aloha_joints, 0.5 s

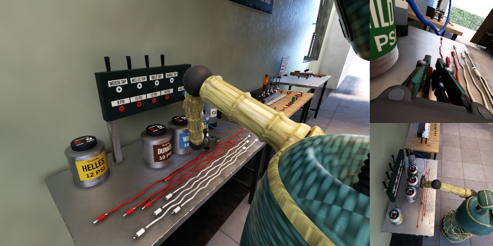R joints 115 -8 -22 99 -88 -48 -19, 763 -564 41, 14 -94 -31, -99 -15 0, 14. Torso joints 501. Base. Camera 81 315 638, 69 -61 -39, -66 -75 0
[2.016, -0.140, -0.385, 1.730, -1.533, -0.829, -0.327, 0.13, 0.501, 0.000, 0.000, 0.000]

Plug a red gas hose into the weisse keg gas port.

[2.266, -0.104, -0.284, 1.857, -1.305, -0.822, -0.308, 0.00, 0.501, 0.000, 0.000, 0.000]
